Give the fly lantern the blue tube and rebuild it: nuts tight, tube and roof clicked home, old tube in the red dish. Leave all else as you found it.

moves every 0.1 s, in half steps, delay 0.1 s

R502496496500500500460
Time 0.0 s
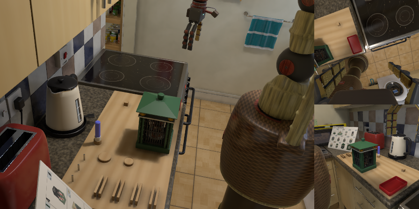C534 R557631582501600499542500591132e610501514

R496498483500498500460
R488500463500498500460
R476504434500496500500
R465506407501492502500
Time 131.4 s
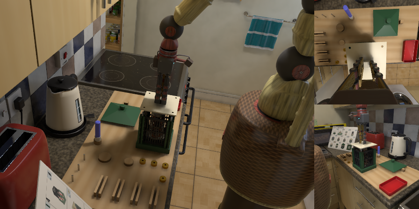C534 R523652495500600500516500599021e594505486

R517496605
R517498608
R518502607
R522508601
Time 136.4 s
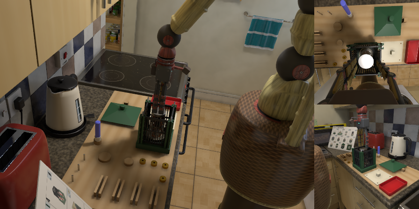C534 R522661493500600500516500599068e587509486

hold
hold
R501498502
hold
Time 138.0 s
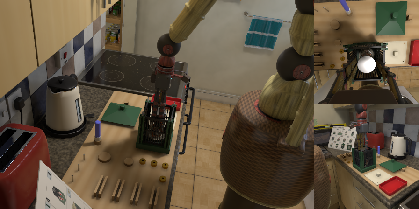C534 R522668492500600501516499599068e582513486

hold
hold
hold
hold
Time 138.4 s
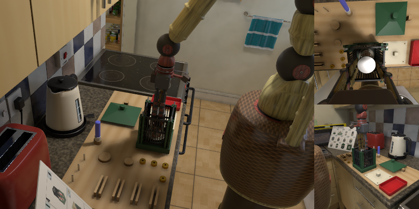C534 R522668492500600501516499599056e582513486

hold
R503496500498500501492
hold
hold
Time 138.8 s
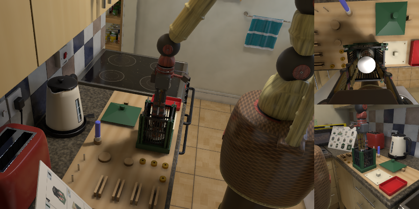C534 R522668492500600500516500599056e582512486

hold
hold
hold
hold
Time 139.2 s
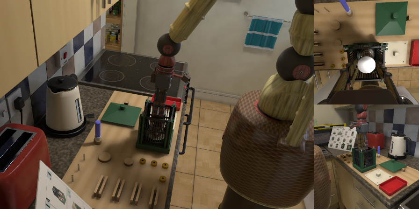C534 R522668492499600500516500599056e582512486

R504480502
R504464502500500500504
R504452502
R506454501
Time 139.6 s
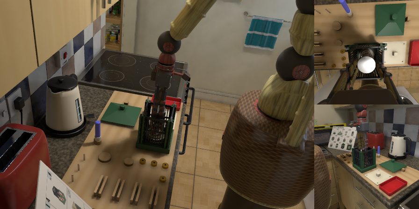C534 R522665492499600500516500599056e585511486

R501468502
R501488502
hold
hold
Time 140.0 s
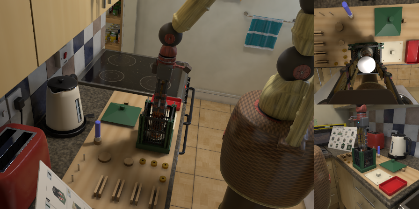C534 R522659492499600500516500599056e588508486

hold
hold
hold
hold
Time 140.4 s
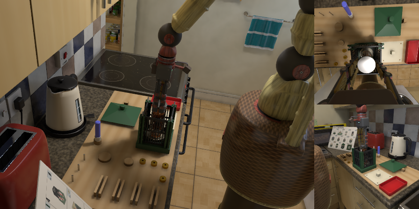C534 R522659492500600500516500599056e588508486

hold
R503474500
R503448500
R504416502
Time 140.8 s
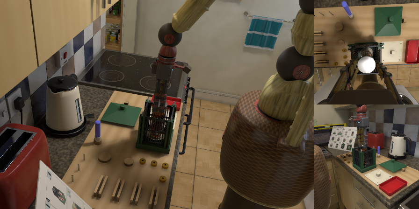C534 R522658492500600500516500599056e589507486

R504400499
R501392489
R499404470
R492438437
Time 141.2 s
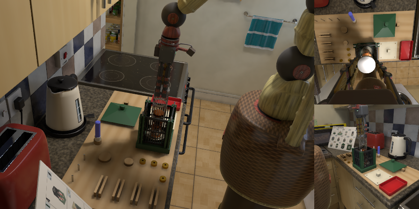C534 R522639491499600500516500599056e602500484

R486474405
R484498389
R484508389
R488528398
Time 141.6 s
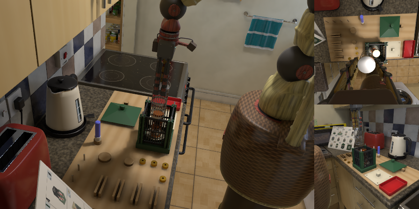C534 R519632474500600501516499599056e604499479

R489548408
R492570421
R491582430
R492588434
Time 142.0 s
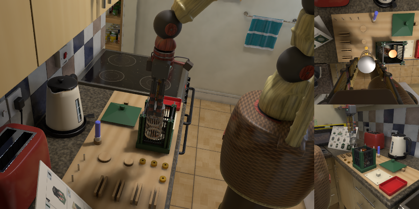C534 R516641455500600501516499599056e594503472

R493590438
R495592450
R499594464
R502578483
